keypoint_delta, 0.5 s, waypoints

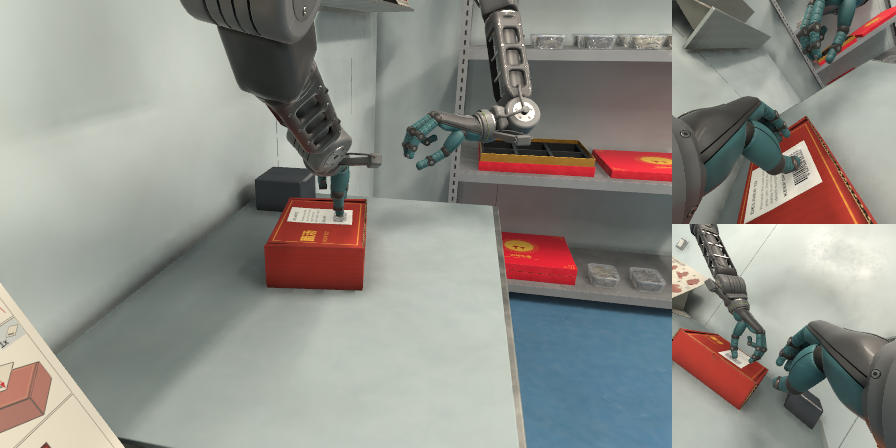R 157 241 1005, -70 70 -13, -69 -71 -12, 17, tips 15 31 125, 24 62 125, 6 63 126, -10 40 66. L 2 300 912, 2 94 34, -8 34 -94, 34, tips 21 -23 125, 24 -72 125, 6 -72 125, -10 -40 66. Base. Camera 1254, 0 35 94, 100 0 0

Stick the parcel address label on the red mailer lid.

R502500500502503500496497499t500500500i500500500m500500500r500500500 L525494495500504488501495512t501513501m500501500r500500499
